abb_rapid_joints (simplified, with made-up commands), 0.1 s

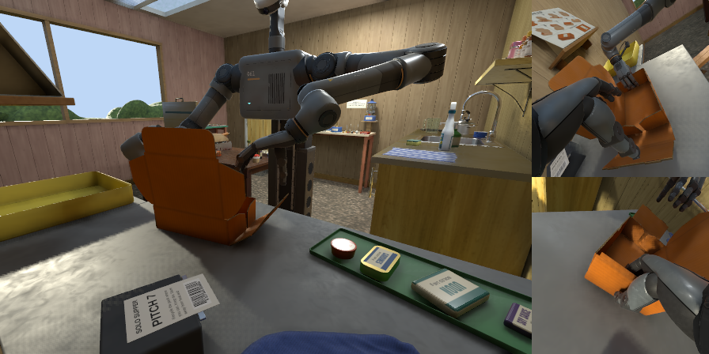R joints 25 28 -30 89 71 -83 -65, 506 -100 27, -5 -1 -100, -16 99 0, 10, tips 17 43 121, 26 69 124, 6 70 123, -15 70 121. L joints 18 90 -37 131 108 -31 -39, 443 186 168, 7 -20 -98, -38 90 -21, 96, tips 16 12 122, 29 -106 123, 6 -107 125, -18 -106 121. Torso joints 721. Base. Camera 964 526 339, -82 -51 -27, -53 85 1
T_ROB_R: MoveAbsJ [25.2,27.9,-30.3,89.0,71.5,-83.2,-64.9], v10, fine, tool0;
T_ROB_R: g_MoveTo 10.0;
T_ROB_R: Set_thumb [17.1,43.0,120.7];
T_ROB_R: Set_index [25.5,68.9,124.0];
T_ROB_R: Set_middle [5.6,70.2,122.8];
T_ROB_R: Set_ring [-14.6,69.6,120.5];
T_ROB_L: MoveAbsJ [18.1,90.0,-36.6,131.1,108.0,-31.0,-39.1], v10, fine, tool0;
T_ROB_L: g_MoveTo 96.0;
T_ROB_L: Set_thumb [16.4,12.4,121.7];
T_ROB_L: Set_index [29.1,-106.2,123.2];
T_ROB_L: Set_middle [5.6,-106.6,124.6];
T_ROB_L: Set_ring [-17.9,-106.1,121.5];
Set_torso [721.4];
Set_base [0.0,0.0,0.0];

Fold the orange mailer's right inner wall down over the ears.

T_ROB_R: MoveAbsJ [25.2,27.7,-30.4,88.8,71.4,-82.9,-65.0], v20, fine, tool0;
T_ROB_R: g_MoveTo 0.0;
T_ROB_R: Set_thumb [22.1,66.0,109.7];
T_ROB_R: Set_index [23.6,48.0,117.0];
T_ROB_R: Set_middle [5.6,66.0,121.5];
T_ROB_R: Set_ring [-14.7,64.0,118.8];
T_ROB_L: MoveAbsJ [18.1,89.9,-36.6,131.0,108.1,-31.1,-39.2], v10, fine, tool0;
T_ROB_L: Set_thumb [16.5,13.0,121.3];
T_ROB_L: Set_index [29.3,-106.3,123.2];
T_ROB_L: Set_middle [5.6,-106.5,124.5];
T_ROB_L: Set_ring [-17.8,-106.9,121.3];
